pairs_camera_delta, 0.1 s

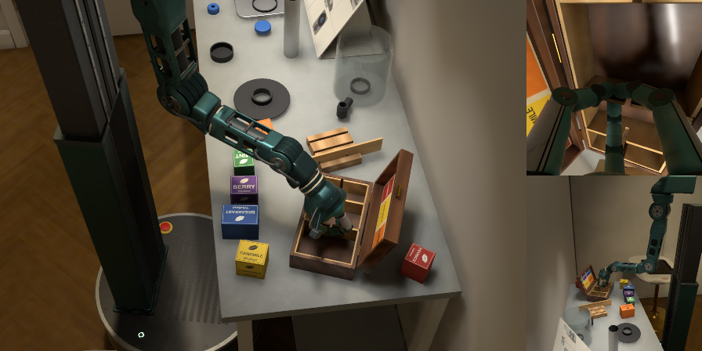R 173 123 1671, 34 60 73, -67 -39 63, 4, tips 0 -9 151, 7 4 151, -12 7 153. Base. Camera 2253, -1 -61 -79

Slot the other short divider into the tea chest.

position x=+0 y=+0 z=+0 grip=+15 thumb thumb_x=+0 thumb_y=-10 thumb_z=+2 index index_x=+9 index_y=+5 index_z=+2 middle middle_x=-3 middle_y=+2 middle_z=+0 | base forward=+0 left=+0 turn_left=+0.0
